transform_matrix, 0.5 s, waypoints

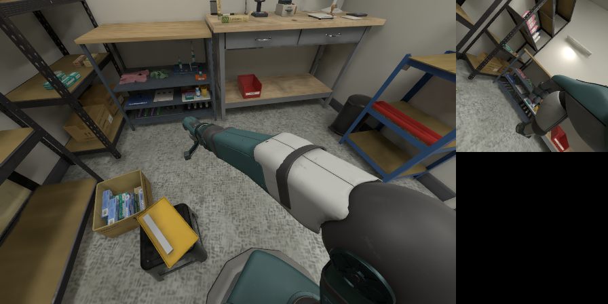R 297 612 704, 21 42 -88, 29 83 47, 57, tips 15 11 125, 21 83 126, 4 83 126. Base. Head 35 49. Camera 4 218 1129, 54 38 -75, 58 -82 0
matrix: -0.932 0.295 0.209 0.297 0.358 0.832 0.423 0.612 -0.049 0.470 -0.882 0.704; gripper: 0.057; thumb: 0.015 0.011 0.125; index: 0.021 0.083 0.126; middle: 0.004 0.083 0.126
base: 0.000 0.000 0.000
head: 0.618 0.849

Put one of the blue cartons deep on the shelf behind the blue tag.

matrix: -0.932 0.295 0.210 0.297 0.359 0.832 0.423 0.613 -0.050 0.470 -0.881 0.704; index: 0.021 0.084 0.126; middle: 0.004 0.084 0.126
base: 0.115 0.005 0.095
